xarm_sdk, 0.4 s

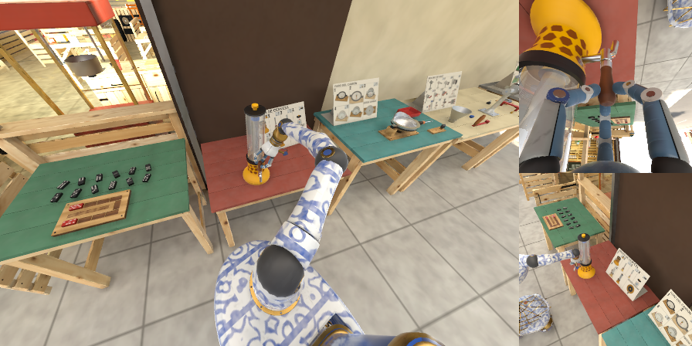R 542 -305 205, 24 39 -89, -48 84 24, 22, tips 0 -17 144, 18 10 145, -18 10 145. Base. Camera 3 104 874, 54 -40 -74, -60 -80 0
arm.set_servo_cartesian([542.2, -304.9, 205.3, 164.6, 23.1, -156.3])
arm.set_gripper_position(133)
arm.move_thumb(0.0, -16.9, 143.9)
arm.move_index(18.0, 9.8, 145.3)
arm.move_middle(-17.6, 9.5, 145.3)
base.move(0.0, 0.0, 0.0)

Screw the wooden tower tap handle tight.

arm.set_servo_cartesian([541.9, -305.5, 205.9, 164.6, 23.1, -173.1])
arm.set_gripper_position(38)
arm.move_thumb(0.0, -2.4, 135.8)
arm.move_index(-5.2, -3.1, 130.2)
arm.move_middle(7.2, -4.4, 129.4)
base.move(-0.1, 0.0, 0.0)
